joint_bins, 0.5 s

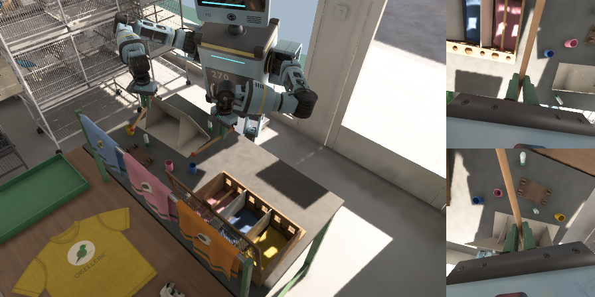R joints 140 52 -122 112 108 -78 41, 435 -270 320, 8 2 -100, 20 -98 -1, 11. L joints 107 33 -81 101 92 -97 47, 470 130 323, 8 -3 -100, -37 -93 0, 11. Torso joints 497. Base. Camera 1358 533 1242, -64 -29 -72, -41 91 0

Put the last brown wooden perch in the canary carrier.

128 128 128 128 128 128 128 0 128 128 128 128 128 128 128 1 128 139 179 123
